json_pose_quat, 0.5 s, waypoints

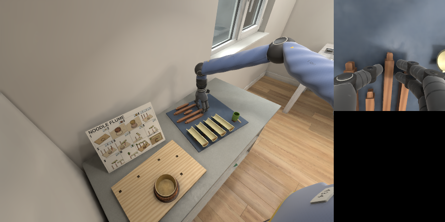R 843 -461 815, -11 2 -99, -98 15 11, 28, tips 0 -26 177, 15 25 178, -15 25 178. Base. Camera 279 275 1678, 59 -41 -69, -62 -78 -7
{"arm": {"position": [0.843, -0.461, 0.815], "rotation": [0.038, 0.652, -0.756, -0.043], "gripper": 0.028, "thumb": [0.000, -0.026, 0.177], "index": [0.015, 0.025, 0.178], "middle": [-0.015, 0.025, 0.178]}, "base": [0.000, 0.000, 0.000]}

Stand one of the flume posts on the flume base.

{"arm": {"rotation": [0.035, 0.652, -0.757, -0.037], "gripper": 0.019, "thumb": [0.000, -0.020, 0.177], "index": [0.015, 0.021, 0.178], "middle": [-0.015, 0.021, 0.178]}}
